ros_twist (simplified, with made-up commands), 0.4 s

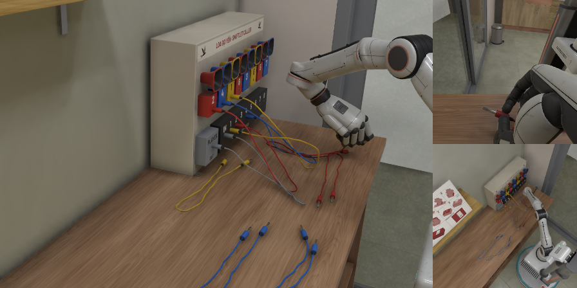R 461 -458 36, -13 -45 -89, -95 30 -1, 0, tips 24 51 154, 26 79 157, 9 64 89, -14 59 80, -31 59 73. Base. Camera 173 1243 684, 39 -84 -37, -90 -43 4

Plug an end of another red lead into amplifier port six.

twist: {linear: {x: 0.085, y: -0.014, z: 0.041}, angular: {x: 0.02, y: 0.00, z: 0.70}}
gripper: {position: 0.000}
thumb: {thumb_x: 0.000, thumb_y: 0.007, thumb_z: -0.003}
index: {index_x: 0.001, index_y: -0.005, index_z: -0.003}
middle: {middle_x: 0.000, middle_y: 0.002, middle_z: -0.003}
ring: {ring_x: 0.001, ring_y: 0.004, ring_z: -0.003}
little: {little_x: 0.000, little_y: 0.000, little_z: 0.000}
cmd_vel: {linear: {x: 0.000, y: 0.000}, angular: {z: 0.000}}
